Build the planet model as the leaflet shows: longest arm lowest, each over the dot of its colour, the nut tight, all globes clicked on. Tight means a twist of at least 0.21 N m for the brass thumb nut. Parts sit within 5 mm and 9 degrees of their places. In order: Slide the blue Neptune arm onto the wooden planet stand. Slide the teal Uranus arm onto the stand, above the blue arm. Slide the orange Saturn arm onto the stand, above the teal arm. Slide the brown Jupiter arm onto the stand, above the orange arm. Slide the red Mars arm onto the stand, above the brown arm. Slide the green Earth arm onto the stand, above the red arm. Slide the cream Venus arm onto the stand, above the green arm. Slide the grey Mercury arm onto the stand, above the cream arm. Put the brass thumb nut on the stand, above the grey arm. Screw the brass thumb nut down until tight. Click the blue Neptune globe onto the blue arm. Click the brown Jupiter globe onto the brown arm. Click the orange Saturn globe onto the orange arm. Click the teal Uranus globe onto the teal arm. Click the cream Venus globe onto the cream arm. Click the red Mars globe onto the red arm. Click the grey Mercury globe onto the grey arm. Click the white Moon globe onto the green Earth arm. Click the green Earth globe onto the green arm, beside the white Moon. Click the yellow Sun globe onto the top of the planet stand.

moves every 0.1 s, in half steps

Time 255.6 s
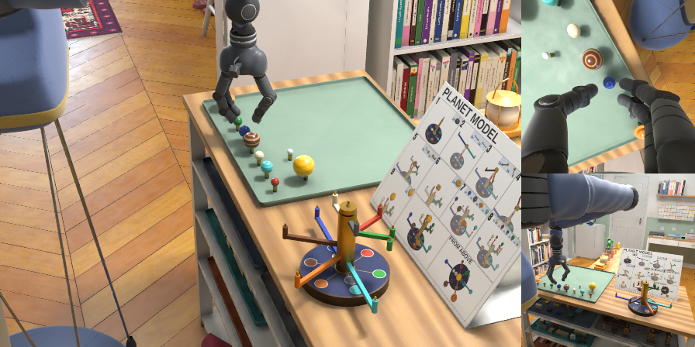C532 R486742700500600500405500532034t500471676i515528678m485527678e522613609

R497538499
R497536499
R498526501
R496514502
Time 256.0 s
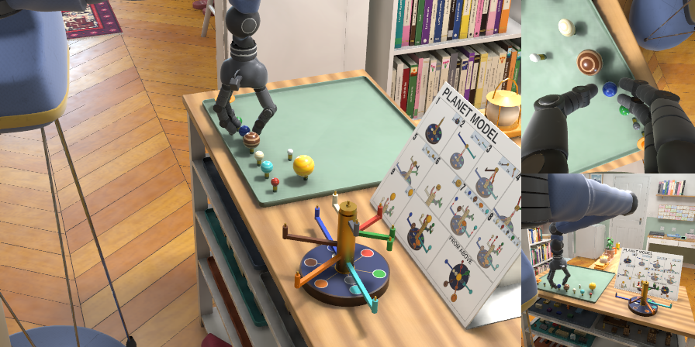C532 R486750700500600500405500533034t500471676i515528678m485527678e522619609

hold
hold
Ri500498499
Rt500504500i500494499m500496500
Ri500495500
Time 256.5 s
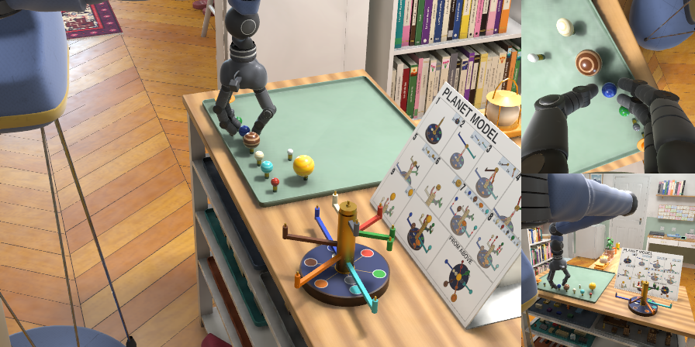C532 R486750700500600500405500533030t500473676i515525678m485526678e522620609

Rt500504500i500496500m500496500
Rt500504500i500496500m500496500
Rt500504500i500495500m500496500
Rt500504500m500496500
